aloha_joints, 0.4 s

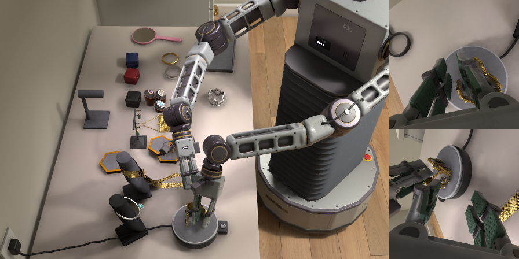R joints 67 24 -68 62 -82 44 -131, 801 -13 78, 40 71 -58, -29 -50 -82, 57. L joints 79 1 -68 34 -144 73 59, 874 112 93, 52 25 -81, 42 -91 -1, 21. Torso joints 248. Camera 1389 686 1432, -42 -49 -76, -73 68 -2
[1.374, 0.012, -1.195, 0.587, -2.522, 1.269, 1.037, 0.19, 1.174, 0.420, -1.183, 1.078, -1.429, 0.763, -2.284, 0.51, 0.248]

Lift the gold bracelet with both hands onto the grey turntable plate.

[1.378, 0.030, -1.194, 0.630, -2.519, 1.297, 1.048, 0.19, 1.174, 0.421, -1.183, 1.079, -1.429, 0.762, -2.283, 0.51, 0.248]
